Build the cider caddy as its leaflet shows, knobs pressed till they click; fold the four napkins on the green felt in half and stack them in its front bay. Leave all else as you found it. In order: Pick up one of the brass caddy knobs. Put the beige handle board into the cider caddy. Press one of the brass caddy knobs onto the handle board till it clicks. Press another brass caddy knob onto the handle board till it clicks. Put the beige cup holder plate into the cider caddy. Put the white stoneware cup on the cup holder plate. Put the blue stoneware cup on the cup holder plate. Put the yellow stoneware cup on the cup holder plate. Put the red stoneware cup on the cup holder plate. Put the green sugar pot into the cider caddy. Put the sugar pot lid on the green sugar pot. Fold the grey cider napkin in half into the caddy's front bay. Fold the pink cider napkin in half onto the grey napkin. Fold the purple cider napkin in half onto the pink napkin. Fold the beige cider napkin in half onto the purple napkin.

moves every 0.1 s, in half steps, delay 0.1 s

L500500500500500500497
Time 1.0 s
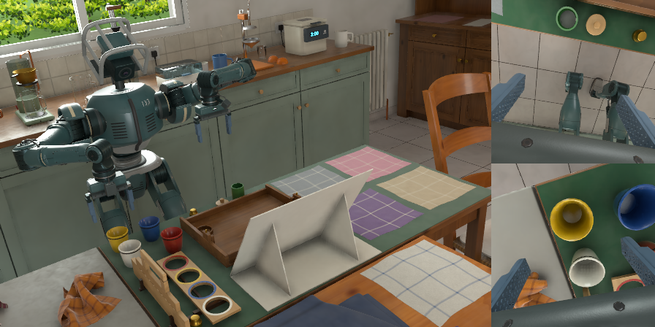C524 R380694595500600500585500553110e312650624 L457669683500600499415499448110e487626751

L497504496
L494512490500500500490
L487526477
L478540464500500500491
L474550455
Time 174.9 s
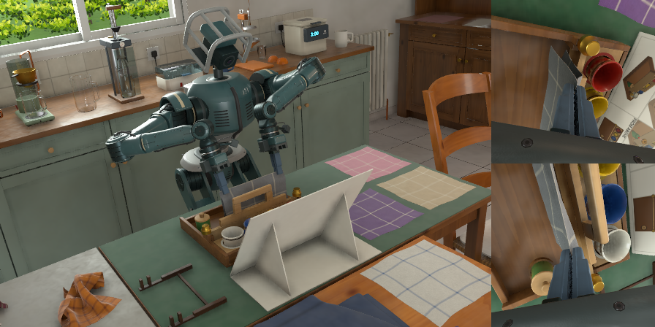C524 R469693611524593474552465422002e383656639 L512692639515593467552464422002e551623714

R510518485495500497500 L513518484495500497500
R509514487495500497500 L511516488
R505510491 L506510492497500496500
R501506494 L503506495
hold
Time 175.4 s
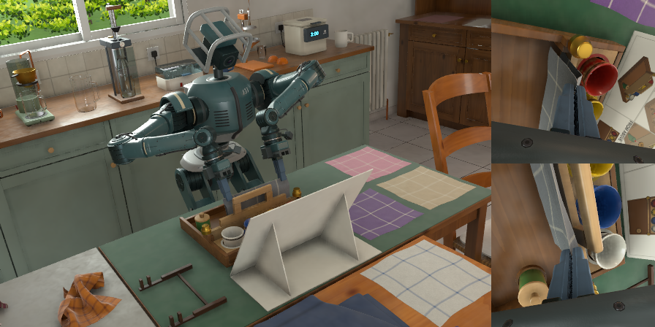C524 R471696608526592471552461424002e384657639 L514696636517592464551461424002e551625712

R501500498 L502500501
hold
hold
hold
hold
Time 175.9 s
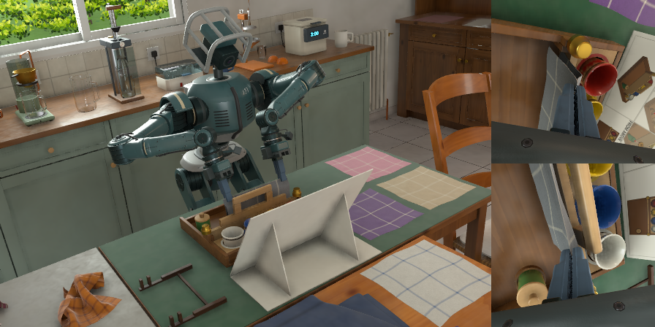C524 R471696608526592471552461424002e384657639 L515696636517592464551461424002e551625712

hold
hold
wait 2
R499502502 L502504501
R497506501 L499508502
R497512501 L498512504
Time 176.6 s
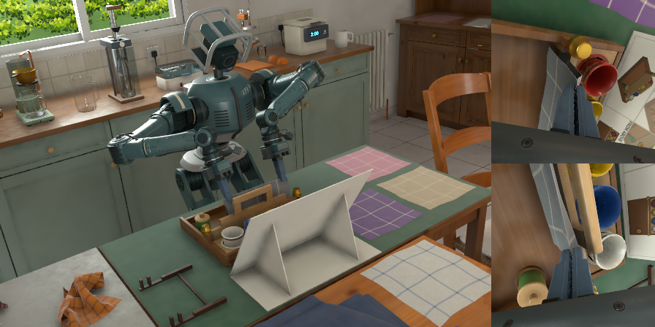C524 R471696608526592471552461424002e384657639 L515696636517592464551461424002e551625712

R496518503 L497516505
R495520506 L496518507
R493518510 L494518511500500500500
R491516513 L491516513
R487516516 L489516517
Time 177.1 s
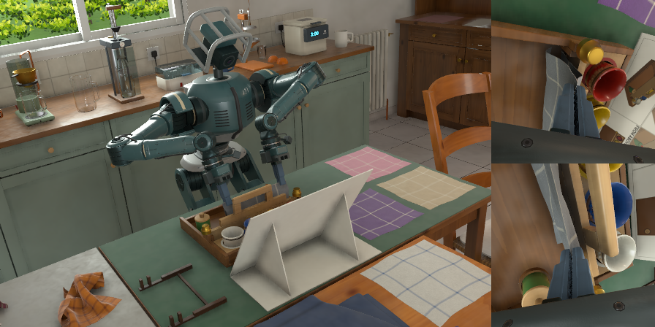C524 R470701610526592471552461424002e382659640 L513700638517592464551461424002e551627712

R486516518 L488516519
R486516518498500499500 L488516519
R485518519 L487518520498500499500
R485518519498500499500 L486520522
R485518519 L487518520499500497500e492494498
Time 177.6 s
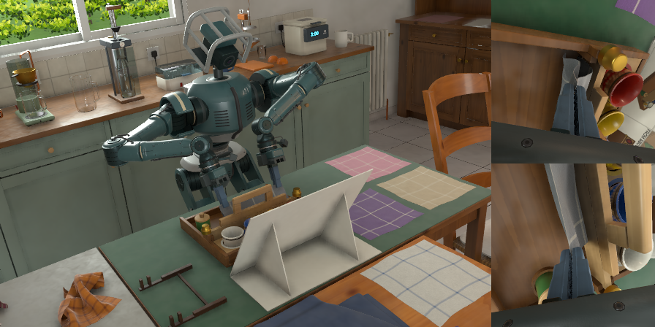C524 R466706615527592470551460424002e377660643 L510706643517592463551460424002e551627712

R485520519498500499500 L487518520e490494497
R485520519 L487518520498500499500
R487520520498500499500 L487520520498500499500
R485520519498500499500 L487520520498500499500
R485522519498500499500 L487522520498500499500
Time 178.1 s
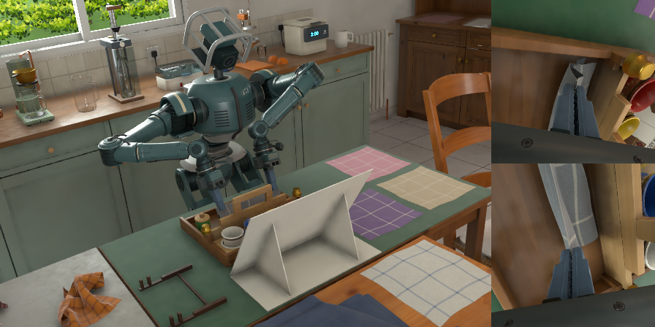C524 R463711620528591469551459425002e373661645 L506711648518591462551459424002e549626711

R486522518498500499500 L488522519
R486520518498500499500 L488522519499500497500
R488520519 L488520519
R489520517498500499500 L489520517
R490520515 L490520515
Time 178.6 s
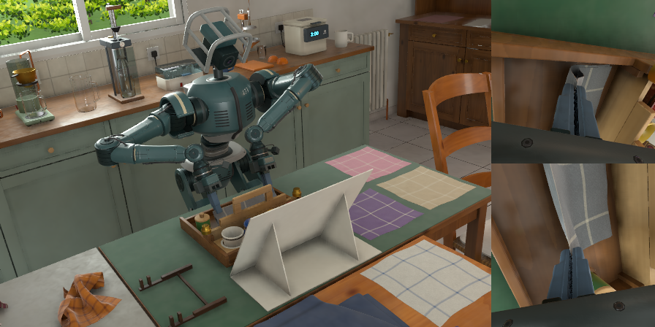C524 R459717626529590468551457425002e368661649 L503717654519590461550457425002e547628709

R488520514 L490520515498500499500
R489520512 L491518513
R492518512 L492518512
R493516510 L494516511
R495514506 L495514509
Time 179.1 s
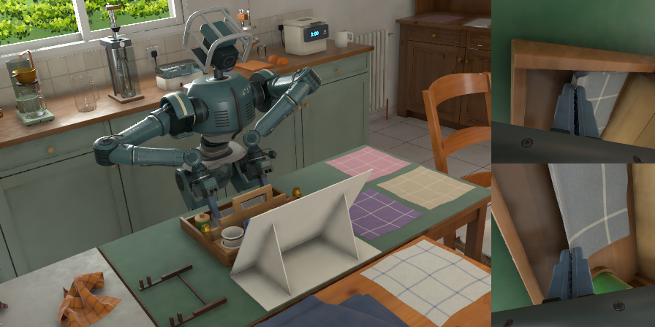C524 R457722629529590468551457425002e366662651 L500722657519590461550457425002e546631707

R495512504 L497512505
R496508503 L498508504
hold
hold
hold
R500500500500500500510 L500500500500498500510
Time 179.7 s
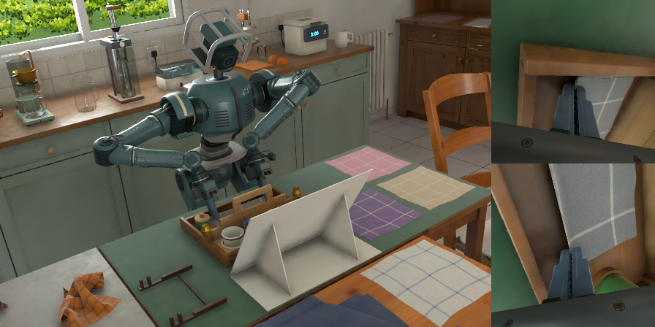C524 R456724630529590468551457425002e366662651 L500724658519590461550457425002e546632707

R500500500498500499508 L500500500500498500508
L500500500
R500500500500500500500
R500500500500500500508 L500500500500502500508
hold
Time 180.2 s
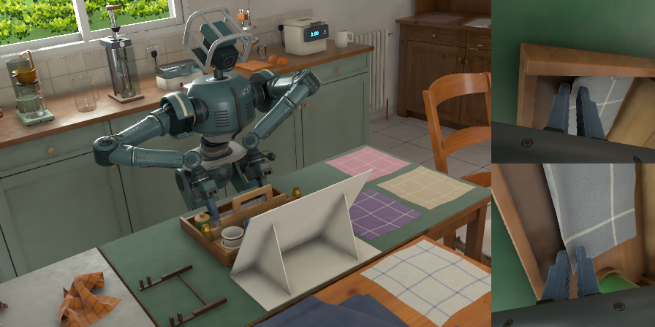C524 R456724630529590467550456425010e365662652 L500724658519590461551457425010e546632707

hold
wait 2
R500498500 L500498500
R499494502502500501500 L499494502
R497488505 L497488505
R496484507502500501500 L494482508502500501500e495482504
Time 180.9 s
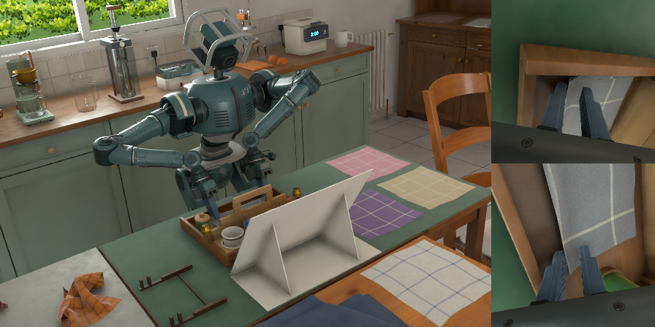C524 R456724630529590468551457425018e365662652 L500723658519590461550457425018e546632707

R494480508502500501500 L494480508
R494480508502500501500 L494480508502500501500
R495480509502500501500 L495480509
R494476508505500503504 L495476509505500503504
R493468505508500506500 L496468507508500506500
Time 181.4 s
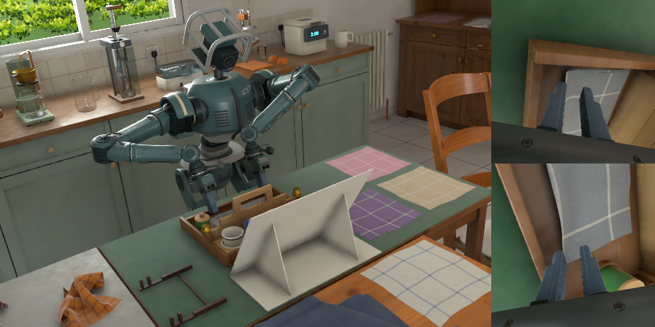C524 R454718633528591469551459424018e364660653 L498717661518591462550458424018e546627709

R494458503512500508507 L499460506512498508507
R495452502515500510500 L501454507517498511500
R495454502515500510504 L501454507515500510504
R496462503513500509500 L502462505512502508500
R497476501508500506500 L501476503508500506500
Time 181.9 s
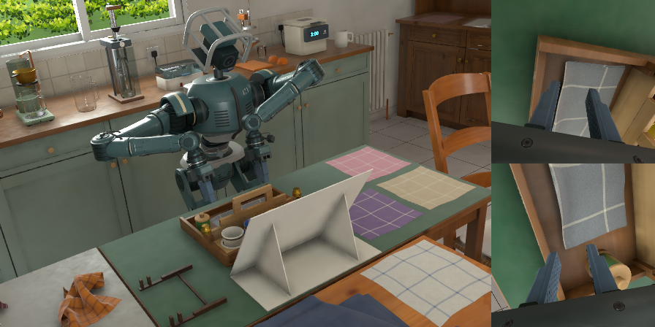C524 R452706634521596481554472420033e366658650 L498706663510596473554472420033e552623714

hold
R500500500 L500500500
hold
hold
R511500506502500501500 L509500505
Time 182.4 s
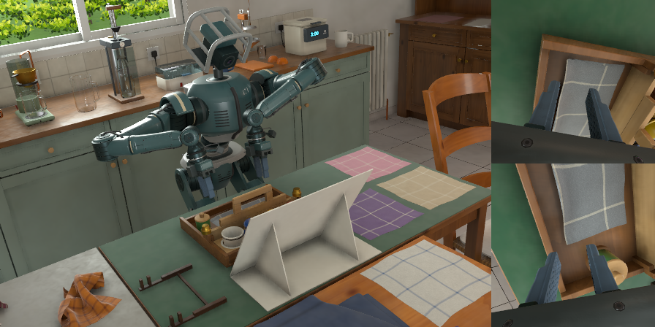C524 R452704634519597483554475420033e367658650 L498704663508597476554475420033e552623714

R522502514502500501503 L520502513502502501503
R540502523504502502500e541500469 L540502523504502502500
R557504534505502503500 L555504533505500503503
R567502539505502503500 L564504538505500503500
R571504541505500503503 L569504540507500504500e555502555
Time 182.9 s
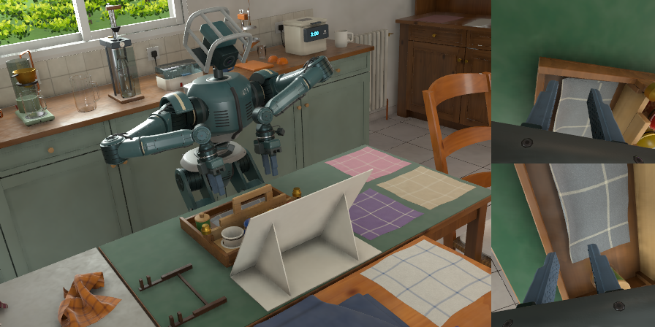C524 R464705641517598486554479418036e380659641 L510705670507598479554479419036e563624723

R571504541505500503500 L571504541507502504500e552502561
R573504542507502504500 L569504540507502504504
R572504544506502505500 L568506542507500504500
R573502542505500503503 L568504542507500504500
R571502541505500503500 L571504541507502504500
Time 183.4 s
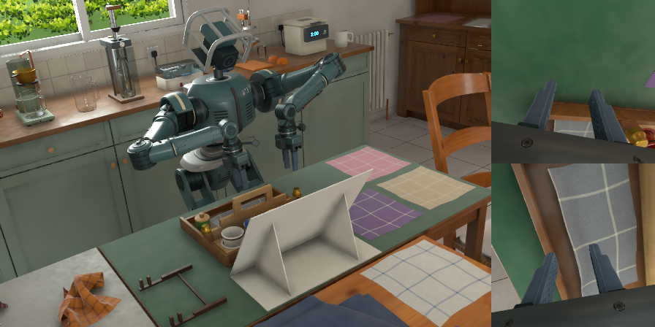C524 R484706652513599491554486417042e406662633 L529706681503599485554486417040e577626740

R571504541505500503500 L569504540505502503503
R573504542505502503500 L569504540505500503500e529512569
R573504542505502503504 L569504540507500504500e525512569
R570504543507500504500 L569504540507500504500e522516570
R570504543507500504500 L571504541507502504504e519520568
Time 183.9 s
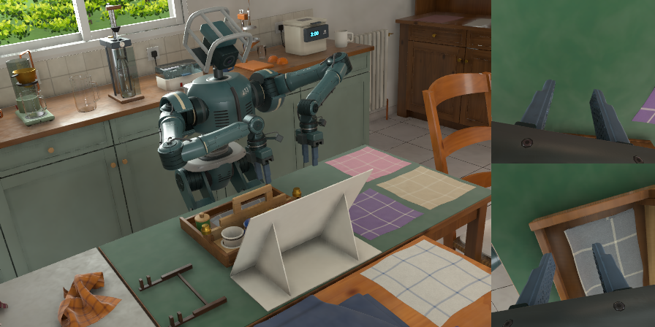C524 R501707662509599496553492416046e426663632 L546707690499599490554492416043e584630756

R571502541505502503500 L569504540507502504500e515520566
R571502541505502503503 L567504539505500503500e509518561
R567502539505500503500 L566504539505500503500e505516555
R562502537505500503500 L561502534505500503500
R547502527 L545502526505500503500
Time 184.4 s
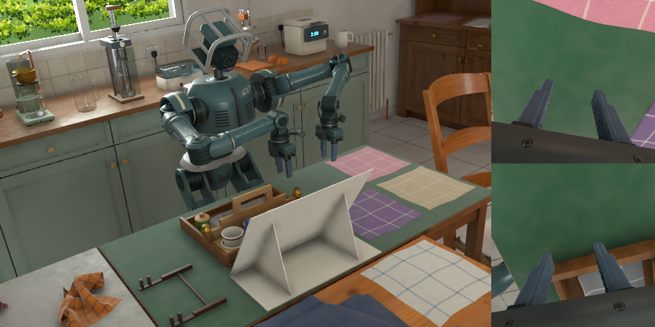C524 R522708675505600502553499415049e452663640 L567708702496600495553498415047e587636776

R527502517503500499500 L527502517504500502503
R512502508
L504500502
R500500500
hold
hold
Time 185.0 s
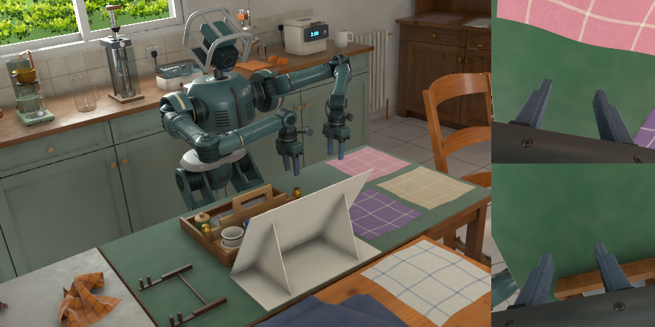C524 R526708677505600503553500415049e456663642 L570708704495600497553500415050e588637778

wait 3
B500502500
B500506500
B501511500
B501515500
B501520499
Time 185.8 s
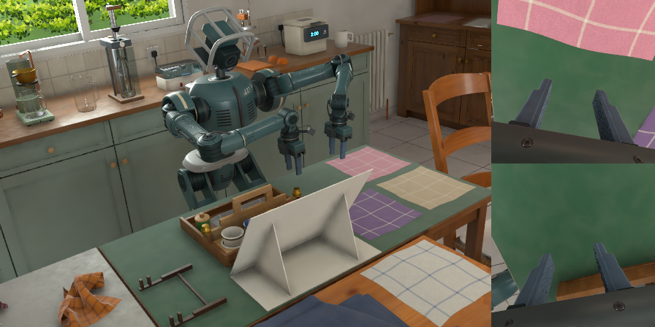C524 R529708679506600503553500415049e459663644 L574708706495600497553500415050e591637780

L500500500 B500524499
B500527500
B501529500
B502532499
B501534499
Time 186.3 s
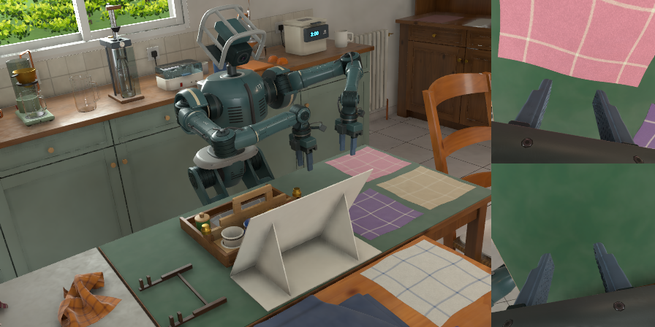C524 R542708687506600503553500415049e472663652 L587708714495600497553500415050e604637788

B501536500
B501537500
B501538499
B501537499
R500500500 B501537499
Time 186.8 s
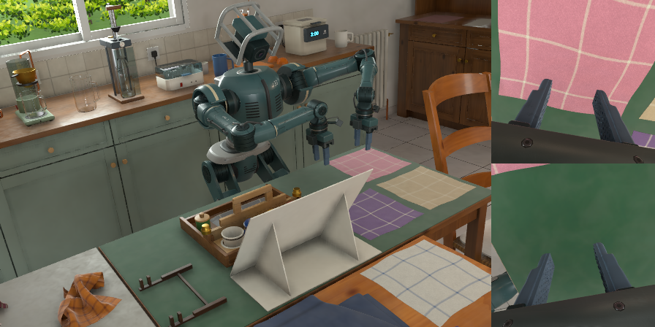C524 R559708698505600503552500415049e489663663 L604708725495600497553500415050e621637799

B502535500
B502534500
B501531499
B500529499
B501526500
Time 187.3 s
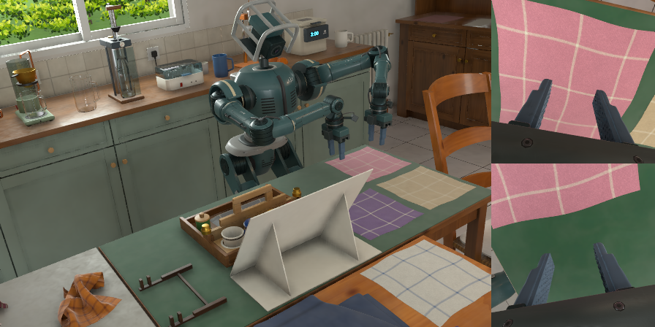C524 R573708706505600503552500415049e501663671 L618708733495600497552500415050e634637806

B501522500
B501518499
B500514499
B500510500
B500506500
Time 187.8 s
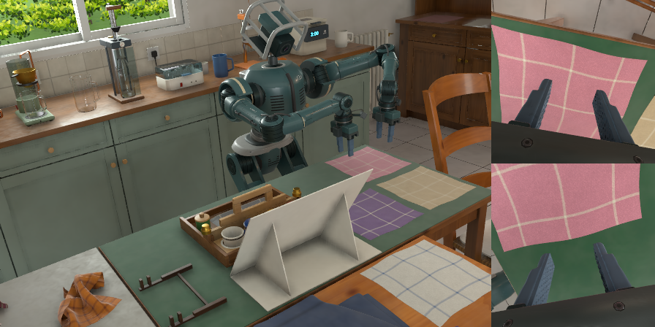C524 R582708712505600503552500415049e512663678 L627708739495600497552500415050e645637813

hold
hold
hold
hold
hold
R500506500 L500506500
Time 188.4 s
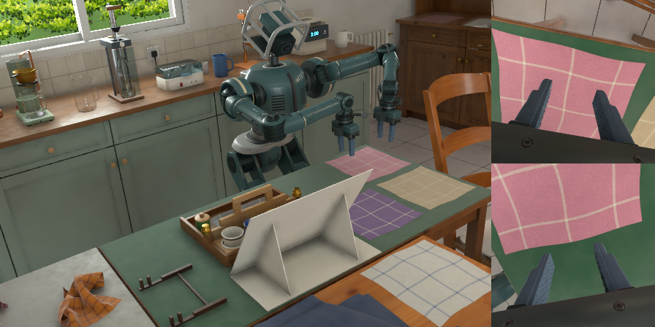C524 R582708712506600503552500415049e512663678 L627708739495600497552500415050e645637813

R501514503 L501514503
R502528505 L502526505
R503536506 L503536506
R503542506 L503544506
R503544506 L503544506e504528500
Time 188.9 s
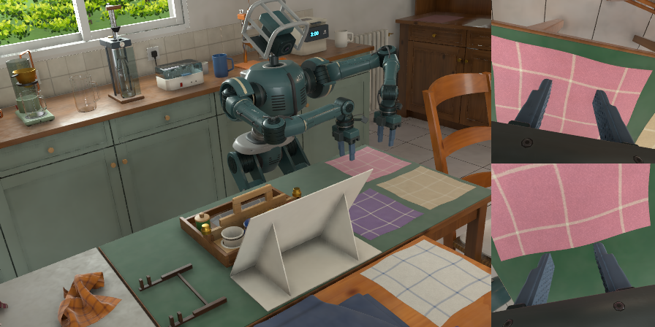C524 R583714713505600503552500415049e512666678 L628714740495600497552500415050e646639813

R502542505 L503542506e505530507
R502538505 L503538506e503520499
R502530505499498502500 L503530504
R502524501 L501524503
R500520500500500500500 L500518500
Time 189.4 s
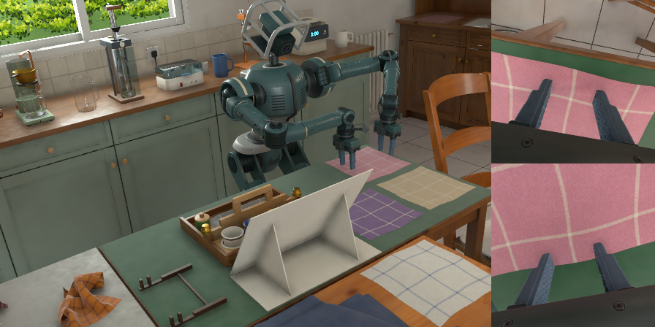C524 R584724714505600503553500415049e513671680 L629725741495600497552500415050e647645813

R500516500 L500514500
R500512500 L500514500
R500512500 L500512500
R500510500 L500508500
R500506500 L499508502500500500497
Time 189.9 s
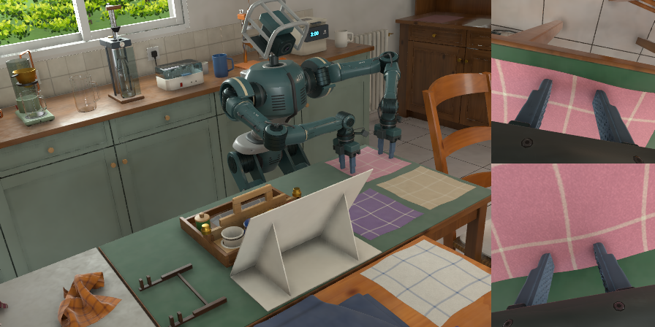C524 R584728714505600503553500415049e513673680 L629728741495600497552500415050e647646812

R500506500
hold
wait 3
R500506500500500500494 L499508502502500501495
hold
hold
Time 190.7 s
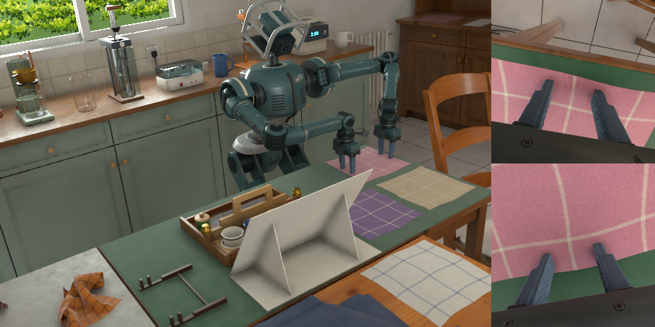C524 R584728714505600503553500415044e513673680 L629728741496600496552499415043e647646812

hold
R499506497500500500494 L499506502501500503494
hold
hold
hold
R500506500500500500494 L500506504502500501494
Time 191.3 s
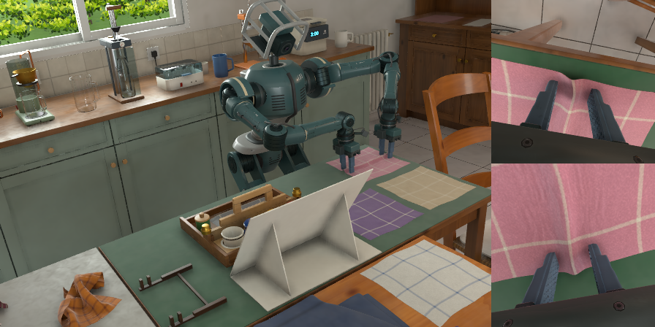C524 R584728714505600503553500415037e513673680 L629728741495600496552499415037e647646812

hold
hold
hold
R501506498500500500495 L499506502502500501495
hold
hold
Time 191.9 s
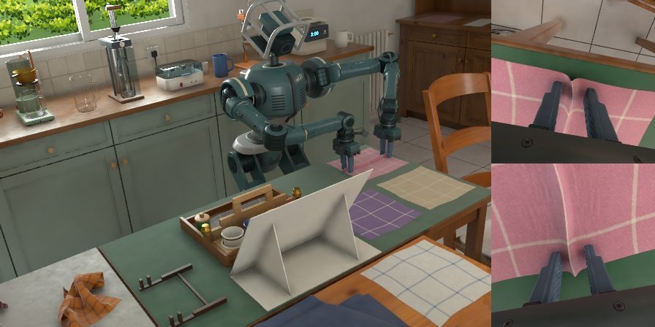C524 R584728714505600503553500415027e513673680 L629728741495600496552499415027e647646812

hold
R500506500500500500494 L499506502502500501494
hold
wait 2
R498506499500500500494 L500506504500500500494
hold
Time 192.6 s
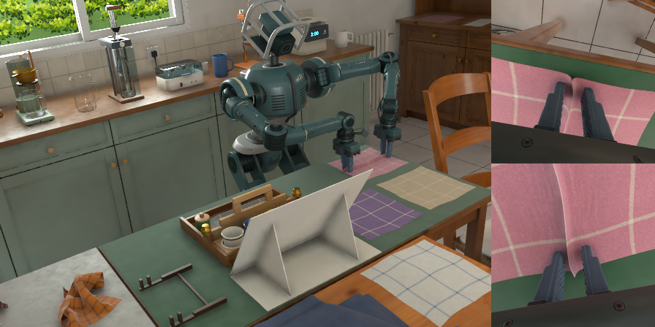C524 R584728714505600503553500415017e513673680 L629728741495600496552499415017e647646812

hold
hold
R501504498499500502494 L499506502502500501495
hold
hold
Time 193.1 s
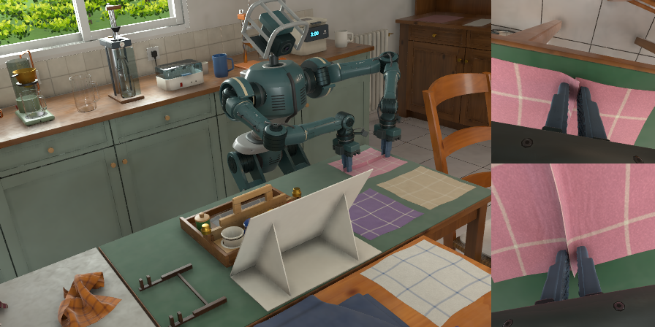C524 R584728714505600503553500415009e513673680 L629728741495600496552499415011e647646812

hold
R500504500500500500497 L501506503502500501496
hold
R501504498500500500504 L500506500500500500503
hold
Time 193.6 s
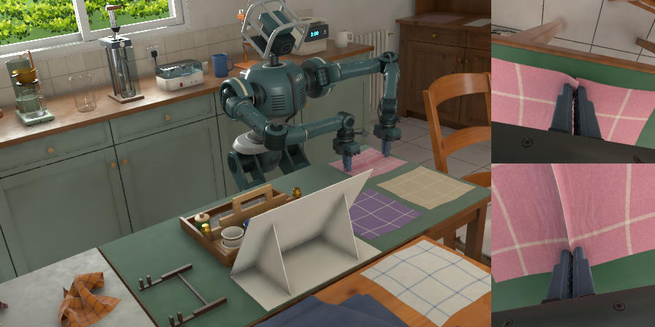C524 R584728714505600503553500415003e513673681 L629728741495600497552500415004e647646812

R501504498500500500495 L500506500499500502495
hold
hold
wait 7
R500502500 L502504501
R500498500 L502500501
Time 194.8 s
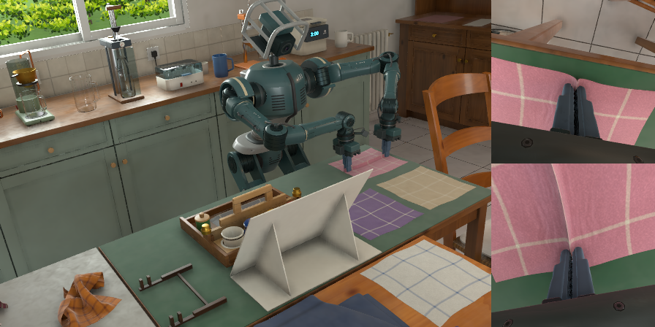C524 R584728714505600503553500415002e513673680 L629728741495600496552499415002e647647812

R501492498 L502494501
R501486498 L500488500
R498480499 L500480500
R498476499 L500474500
R500470500 L499470502
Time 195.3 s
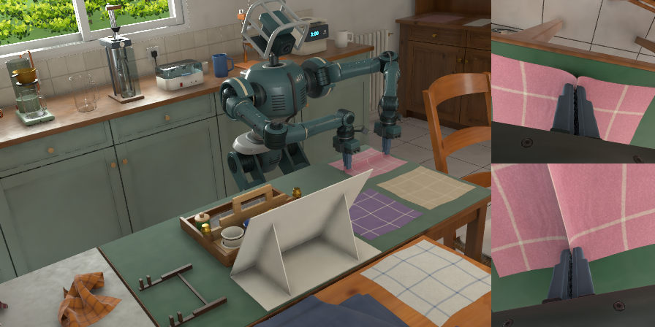C524 R584724714505600503553500415002e513671680 L629724741495600496552500415002e647646813

R500466500 L500468500
R500462500 L500464500
R500458500 L500458500
R499456502 L500454500e496480507
R500454500 L500454500
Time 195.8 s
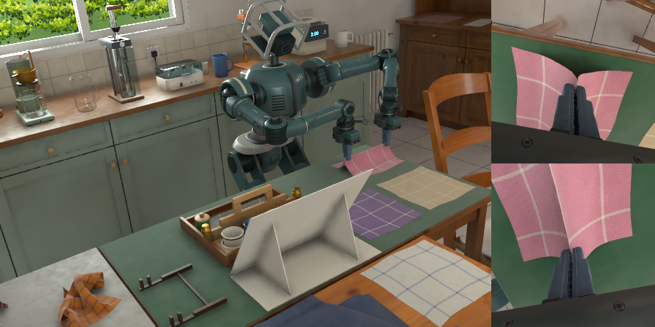C524 R584715714505600503553500415002e513667679 L629714741495600496552500415002e646644815

R500452500 L500454500
R500452500 L502454501
R500452500 L500452500
R500452500 L500452500
R500452500 L501454498
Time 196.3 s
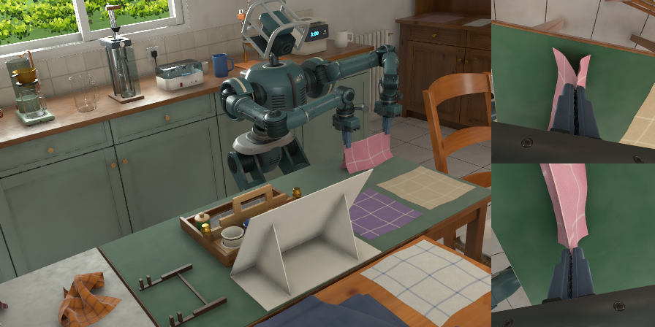C524 R584700714505600503553500415002e515659679 L629700741495600496552499415002e645639817

R496456498 L497456496
R489462490 L489462490
R480468483e480476487 L481468484e500492491
R470476475e465470480 L472476476501498498500e497474471
R462484469498500499500e456478477 L464484470e495468461
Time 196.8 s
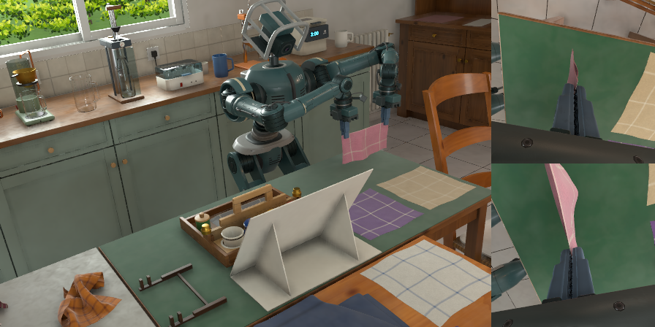C524 R580691712505600503553500415002e513653678 L625691739494600496553499415002e645636816

R454492463e448492475 L454490463498500499500e494472454
R450498458 L450496461496500498500
R450496458498500499500 L449496460
R447496459 L450496458
R448496457 L450496458498498499500
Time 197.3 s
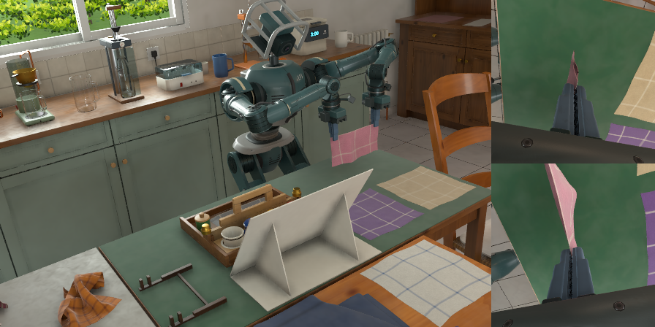C524 R568689701507600501553497415002e499651671 L612688729496600495553498415002e643629803

R450496458497498501500 L450496458
R450496458 L450496461498500499500e480478447
R450496458498500499500 L451496459496500498500
R448496457498500499500 L450494458
R448494457 L450496458498500499500
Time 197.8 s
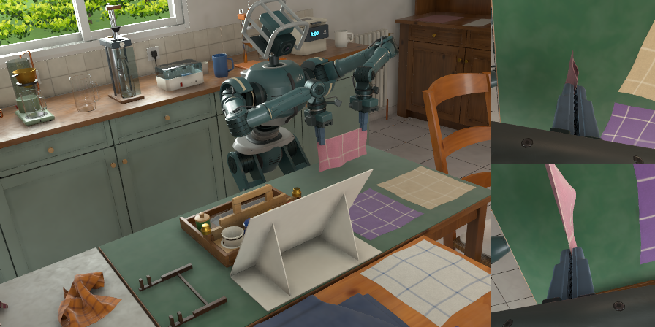C524 R554688690507600500554496416002e482652668 L598687717497600493554496416002e638624788

R448494457498500499500 L451496459498498499500
R448496457496500498500 L450496461496498498500
R447496459 L449496460
R449496460497498501500 L450496458498500499500e463486449
R450496458 L451496459498500499500
